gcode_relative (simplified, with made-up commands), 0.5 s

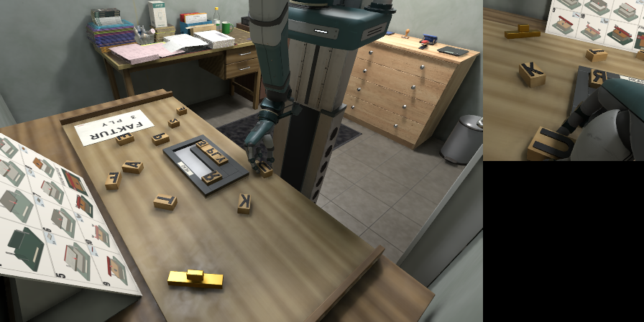R 381 121 30, 17 48 -86, 95 -33 0, 16, tips 15 24 124, 15 65 125, 6 45 65. Camera 894 470 534, -60 -51 -62, -67 74 4

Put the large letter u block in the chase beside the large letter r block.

G91 G1 X-0.5 Y-0.5 Z0.0 A1.6 B-0.1 C-1.2 S0.1
